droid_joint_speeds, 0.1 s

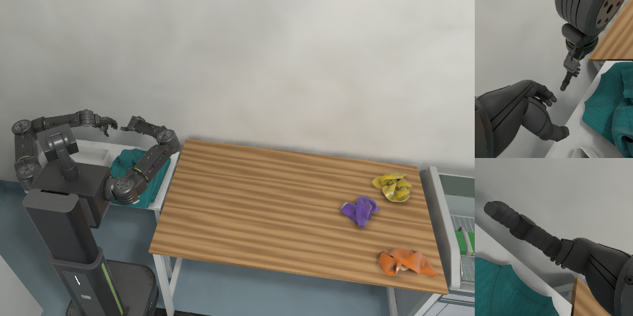R joints 100 26 -109 88 62 -58 72, 642 -77 134, 0 0 -100, 100 4 0, 54, tips 102 1 27, 18 67 106, 3 68 105, -10 68 102, -23 70 91. L joints 91 38 -83 112 58 -72 57, 560 59 222, 8 -3 -100, -94 34 -9, 48, tips 12 -9 104, 18 -70 105, 3 -70 105, -11 -70 102, -23 -72 92. Torso joints 688. Base. Camera -884 -792 1651, 69 8 -72, 15 -99 3

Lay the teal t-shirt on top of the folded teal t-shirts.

[0.07, 0.34, -0.05, 0.55, -0.15, -0.02, 0.14, 0.30, -0.009, -0.016, 0.048, 0.000, 0.029, 0.000, 0.000, 0.019, 0.000, 0.000, 0.022, 0.000, 0.000, 0.020, 0.000, -0.02, -0.01, -0.10, 0.18, -0.13, -0.01, 0.22, 0.40, 0.000, 0.000, 0.000, 0.000, 0.000, 0.000, 0.000, 0.000, 0.000, 0.000, 0.000, 0.000, 0.000, 0.000, 0.000, 0.016, 0.000, 0.000, 0.00]
